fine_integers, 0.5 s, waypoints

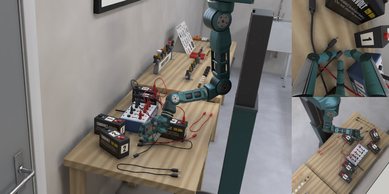R 340 192 30, 65 16 -74, 56 -75 34, 26, tips 0 -21 152, 18 11 153, -19 11 152. Base. Camera -56 1632 888, 25 -89 -39, -95 -30 6
33985,19235,2985,26339,10568,10816,2617,0,-2134,15232,1835,1059,15265,-1873,1081,15233,0,0,0

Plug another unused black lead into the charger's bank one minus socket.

34356,19362,1569,26343,10570,10808,2599,0,-2132,15236,1888,1082,15204,-1877,1110,15250,-11,0,0
